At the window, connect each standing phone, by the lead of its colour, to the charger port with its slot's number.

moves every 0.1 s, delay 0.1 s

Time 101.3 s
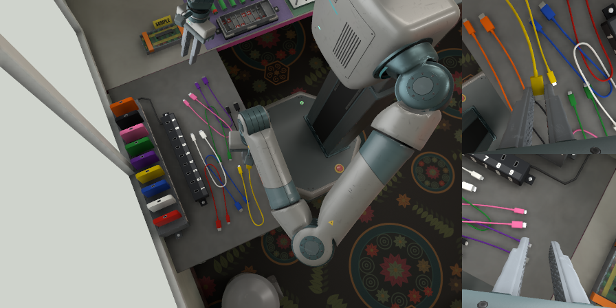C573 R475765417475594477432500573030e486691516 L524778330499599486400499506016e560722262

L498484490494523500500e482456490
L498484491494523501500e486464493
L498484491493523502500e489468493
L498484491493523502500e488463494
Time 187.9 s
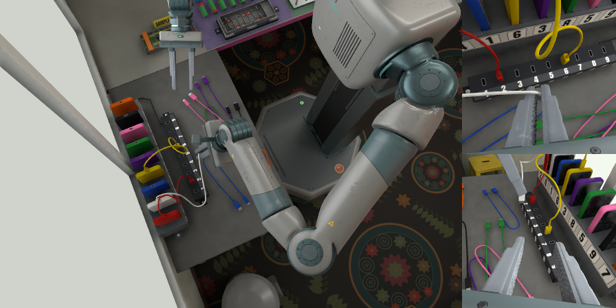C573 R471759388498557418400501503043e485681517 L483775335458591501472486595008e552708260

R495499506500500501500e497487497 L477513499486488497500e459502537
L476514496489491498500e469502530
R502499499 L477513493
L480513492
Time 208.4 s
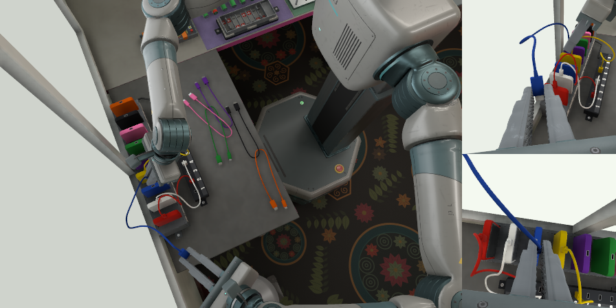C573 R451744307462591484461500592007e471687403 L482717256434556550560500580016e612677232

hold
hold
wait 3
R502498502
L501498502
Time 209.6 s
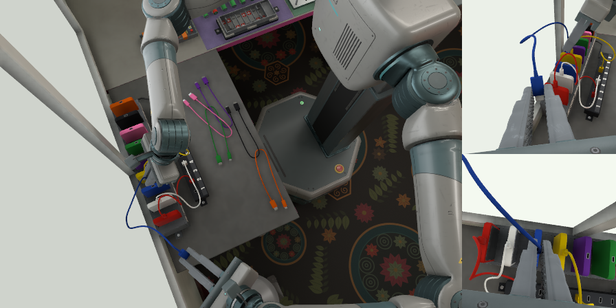C573 R451745307462591484461500592007e471687403 L482717256434557550560500580016e612677232

R498523500e503511497
R498524500
R499520501
R500515502
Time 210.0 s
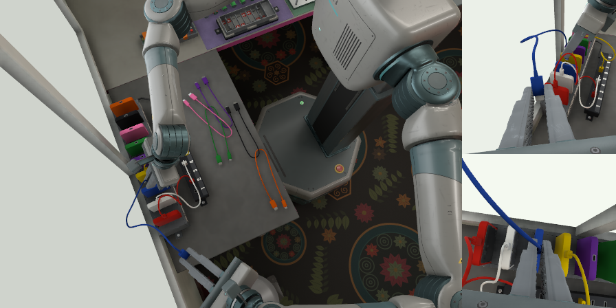C573 R450752306462591484461500592007e472689403 L482717256434557550560500580016e612677232

R501511502
R501509502
R500508501
R500509502
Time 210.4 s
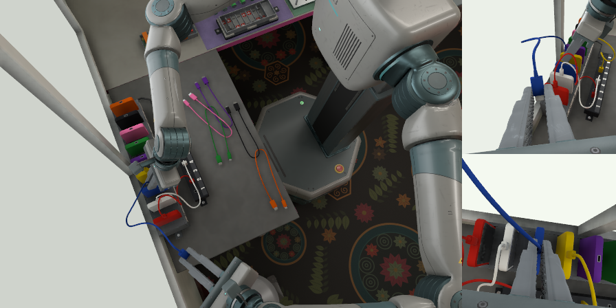C573 R450755306461591483461500592007e472692403 L483716256434557550560500580016e612677232

R500512502
R500514502
R500514502
hold
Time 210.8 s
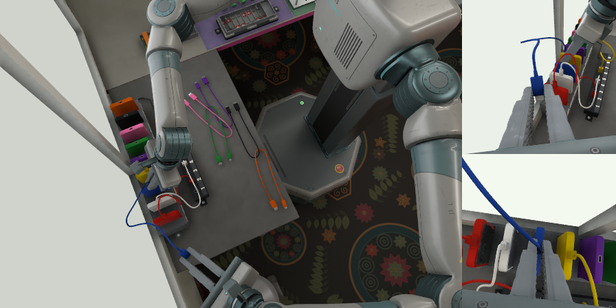C573 R450756306461590483461500592007e473693403 L483716256434557550560500580016e612678232

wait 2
R500505502
R501500502
R501497502
R501494502
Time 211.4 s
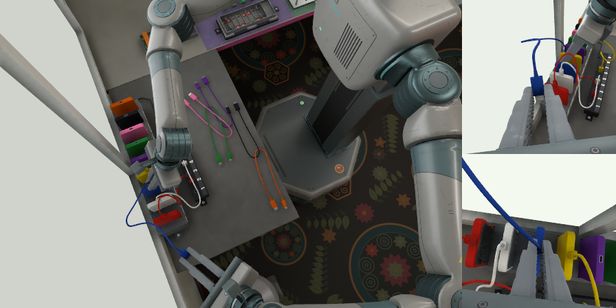C573 R450757306461590483460500592007e473694403 L482717256434557549560500580016e612678232

hold
R501494502
hold
hold
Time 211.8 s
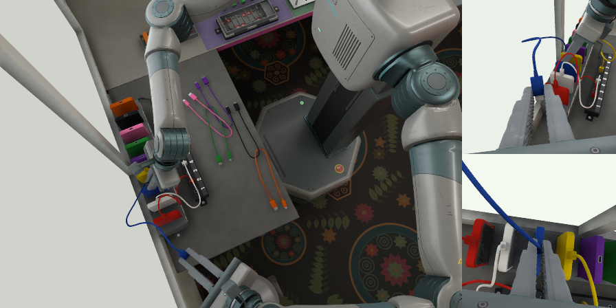C573 R450756306462591484461500592007e472693403 L482717256434557550560500580016e612678232

hold
hold
R501501501
R501504502
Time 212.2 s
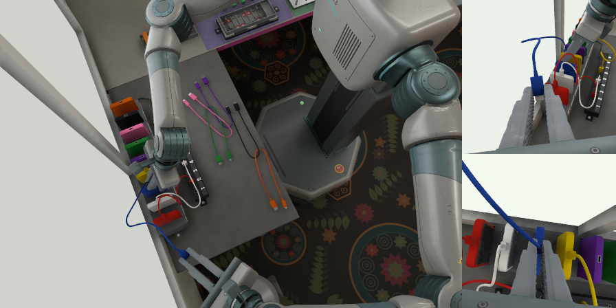C573 R450756306462591484461500592007e472693403 L482717256434557550560500580016e612677232

R501504502
R501502502500500500512
hold
hold
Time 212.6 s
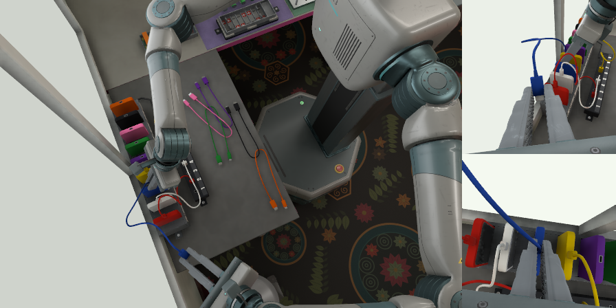C573 R450757306462591484461500592012e473694403 L482716256434557550560500580016e612677232

hold
R502498502 L502500503
R506490504 L507506510
R513481507500500500503e498490500 L513514520
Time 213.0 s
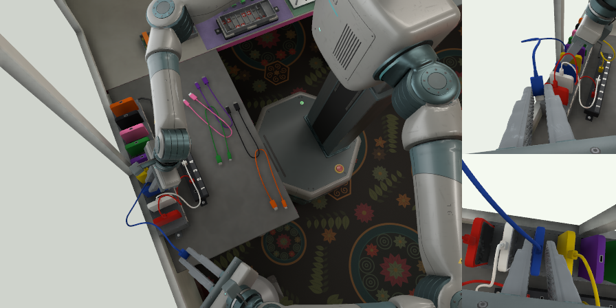C573 R451757307462591484461500592019e473694403 L483717256434557549560500580016e613678232

R527476513e495487506 L520525531
R541477520500500500503 L525532540e520504500
R553483526499499499500 L529537545
R558489529498498498500 L529538547
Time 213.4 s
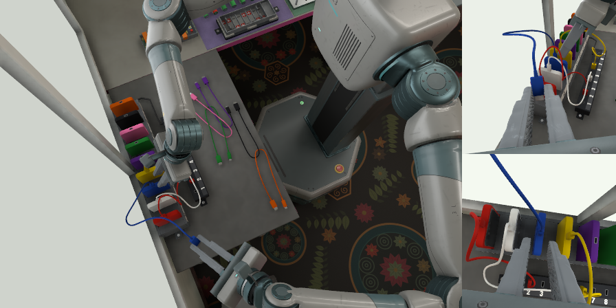C573 R462750311462591483460500592025e470690407 L490727267434557549560500580016e620679232

R555495530494494495500e491510527 L529538548
R551501530491490493500e489515537 L527539549
R542506528488487490500 L523540551
R535509525486486489500 L518540553
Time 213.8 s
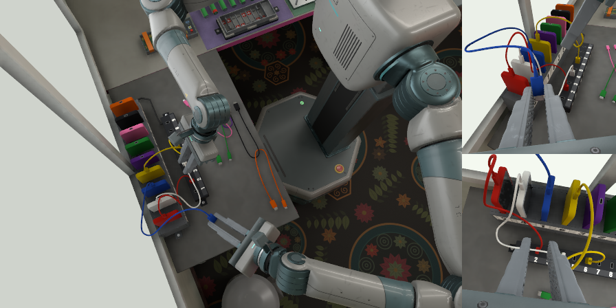C573 R478749319468591474454509588025e468693414 L499739281434557549560500580016e625680233

R529509522486486489500 L511538552
R526508520487486489500 L506535551
R525507519487487489500 L503533550e473519501
R524507519488488489500 L501531549e476528502
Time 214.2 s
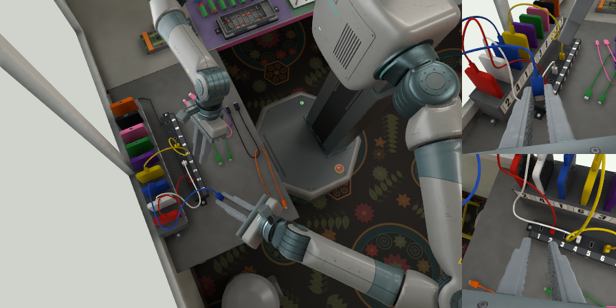C573 R489752327486588454442530575025e465704436 L502754299434557549560500580016e619684233

R524507519488488489500 L501530548e480540505
R526508520488487489500 L500532550
R528510520487487489500 L500532549
R529515516488488489500 L499528542
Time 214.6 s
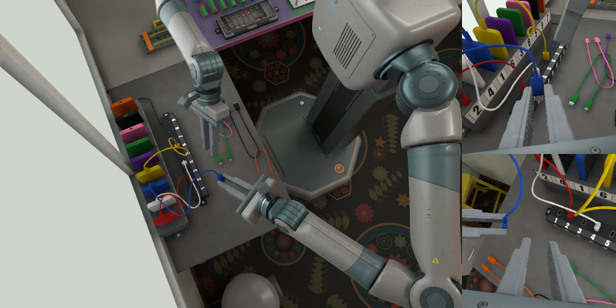C573 R496755332502582443437545563025e466710448 L503763313435557550560500580016e614695234

R528521510491490491500 L499520532
R524523502494494494500e510521512 L500511519
R518521497
R511514496
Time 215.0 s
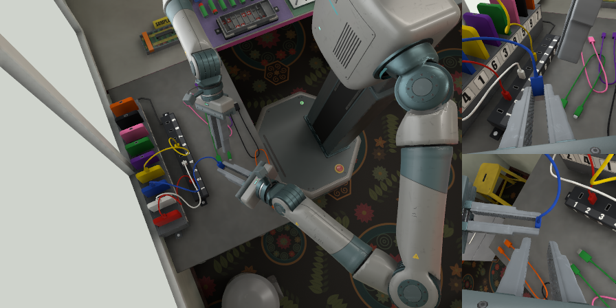C573 R505762334516575435436557551025e471720459 L503770323434557549560500580016e611709238

hold
hold
hold
hold
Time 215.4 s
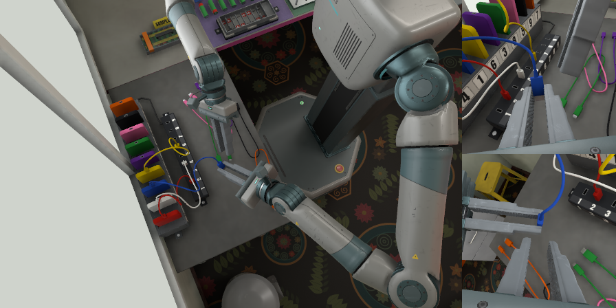C573 R507764334516574435436558551025e471721458 L503770323434557549560500580016e611709238

hold
R497499495500499501500
R493500488
R490501482500499501500
R489501480500499501500
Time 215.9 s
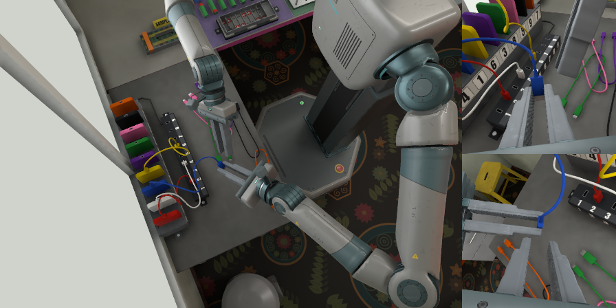C573 R505764331516575435435557550025e471721455 L503770323434557549560500580016e611709238

R490501481 L501500501
R492501484499499501500
R494500490
hold
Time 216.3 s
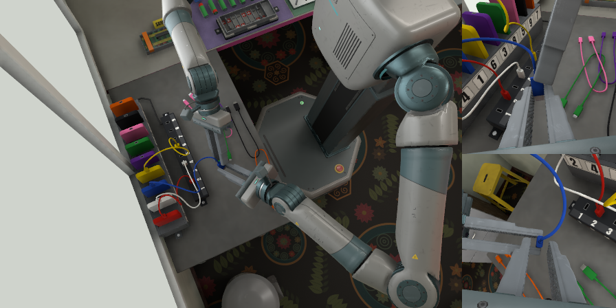C573 R502765325516575436434557549025e471720451 L503770323434557549560500580016e611709238

hold
R500499501500500500475
hold
hold
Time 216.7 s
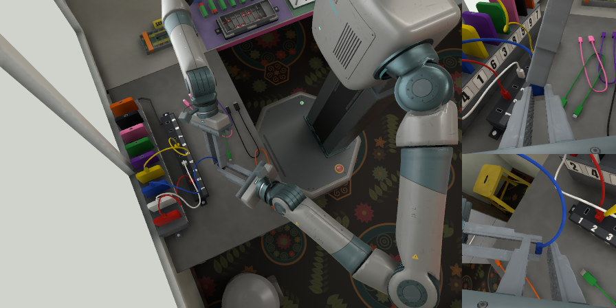C573 R501765324516575435434557549009e471720450 L503770323434557549560500580016e611709238

hold
R501499501 L500499502500500500514
hold
hold
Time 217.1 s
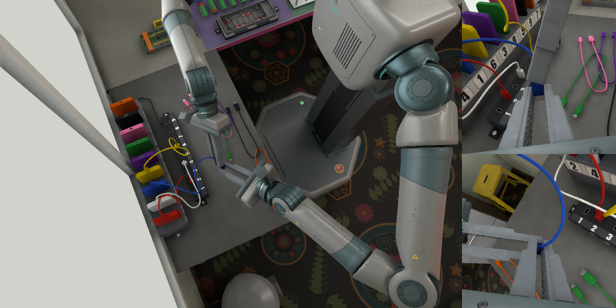C573 R501765324516575435434557549008e471720450 L503770323434557549560500580030e611709238

hold
L502497500
L510491495
L519484487
L527478474499501500503
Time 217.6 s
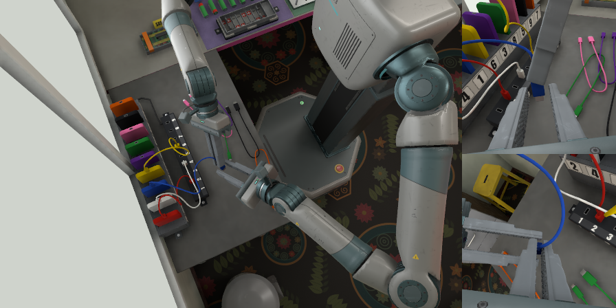C573 R501765324516575435434557549008e471720450 L504769322434557549560500580030e613706237

L531476464500502500506
R500500500501501502500 L526480461500502500500
R497502498503503503500 L518487464
R496504497504504504500 L510493468500501500500
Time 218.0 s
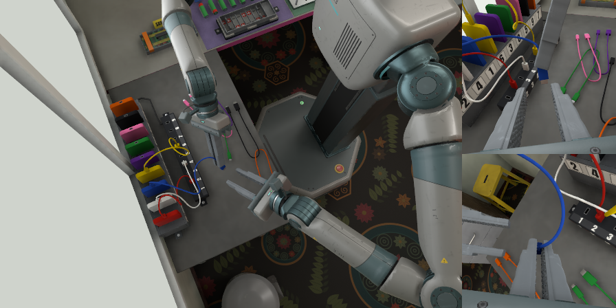C573 R501765324516575436434556549008e471720450 L512763312435557550561500579036e623694234

R495504497504505505500 L506496469
R495505496505506505500 L506497468499502500503e515491501
R494505495506508507500 L507497463e522500503
R493507494508509508500 L510496458500503500500e525506505
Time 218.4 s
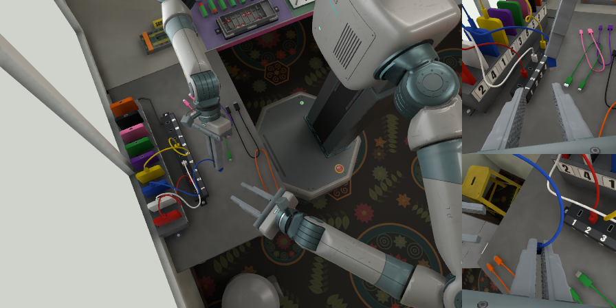C573 R499767322508579439434550557008e471720444 L515761299436557551562500578039e630686234

R492508492509511509500 L511495451500503500504e523504505
R490510491511513510500 L512494444500504500500e520500504
R488510491512514511500 L510494444500504500500e513496502
R488510490513515512500 L509494452e507496501
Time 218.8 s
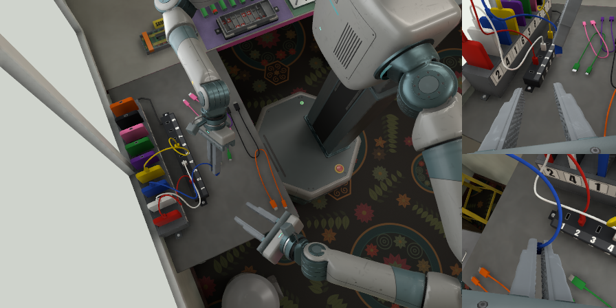C573 R496770319492585449438536570008e472719431 L518760282438558553565500576043e638686235

R488510491513515512500 L506495467e504500501
R488510491513515511500 L504496483e501499500
R487510491513515511500 L502498494e499501500
R484512490514515510500
